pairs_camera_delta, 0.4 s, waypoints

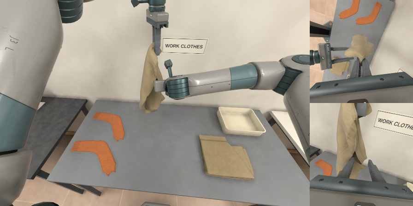R 42 -109 661, -14 -21 97, 99 -12 12, 54. L 8 -251 599, 0 71 71, -38 -65 66, 6. Base. Head 6 45. Camera 1658, 0 -71 -71

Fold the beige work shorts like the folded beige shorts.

R: position x=+0 y=+0 z=+0 | L: position x=+0 y=+0 z=-1 rotation rx=+0.0 ry=-0.2 rz=+0.1 grip=-1 | base forward=+0 left=+0 turn_left=+0.0
